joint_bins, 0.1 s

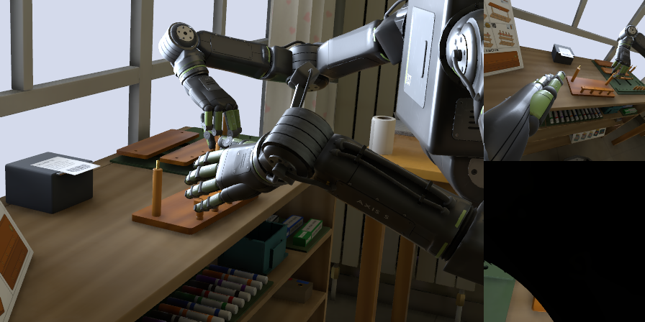R joints 55 45 -47 81 104 -113 -99, 415 -265 99, -5 4 -100, -72 69 7, 25, tips 15 27 124, 24 66 125, 6 67 125, -10 41 66, -21 39 59. L joints -5 52 11 122 103 -71 21, 336 201 158, -34 -74 -58, -93 37 7, 29, tips 56 -104 74, 27 -143 97, 4 -153 102, -18 -145 97, -39 -122 87. Torso joints 384. Base. Camera 371 1247 469, 0 -97 -26, -100 -1 6

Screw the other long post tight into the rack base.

130 128 124 128 130 130 128 63 128 130 128 128 127 128 128 126 128 128 128 128 128 128 128 128 128 128 128 128 128 128 78 128 128 128 128 128 128 128 128 128 128 128 128 128 128 128 128 128 128 128
